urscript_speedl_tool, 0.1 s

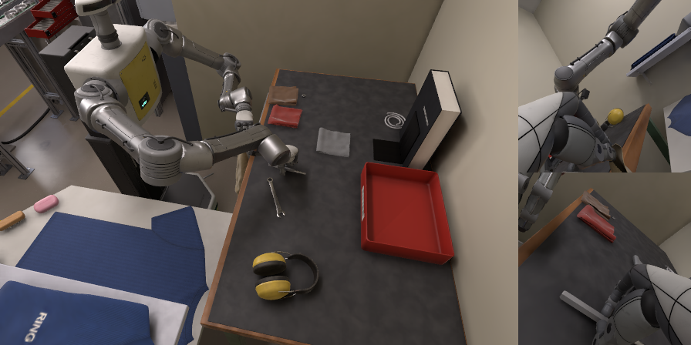R 95 886 720, 9 99 -4, 45 0 89, 0, tips 18 41 122, 19 63 123, 7 48 68, -11 46 60. L -72 853 807, 4 71 -71, -14 70 70, 0, tips 18 -45 135, 18 -56 136, 6 -48 132, -11 -51 132. Base. Camera 1820, -1 78 62, 100 1 0

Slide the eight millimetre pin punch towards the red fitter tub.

speedl(in_tool([-0.015, 0.007, 0.000, 0.01, 0.01, 0.13]), a=5) # right
rq_move(255) # right
set_thumb([0.000, 0.000, 0.000]) # right
set_index([0.000, 0.000, 0.000]) # right
set_middle([0.000, 0.000, 0.000]) # right
set_ring([0.000, 0.000, 0.000]) # right
speedl(in_tool([0.002, -0.019, -0.042, 0.00, 0.00, 0.00]), a=5) # left
rq_move(255) # left
set_thumb([0.000, 0.000, 0.000]) # left
set_index([0.000, 0.000, 0.000]) # left
set_middle([0.000, 0.000, 0.000]) # left
set_ring([0.000, 0.000, 0.000]) # left
set_base([0.000, 0.000, 0.00])
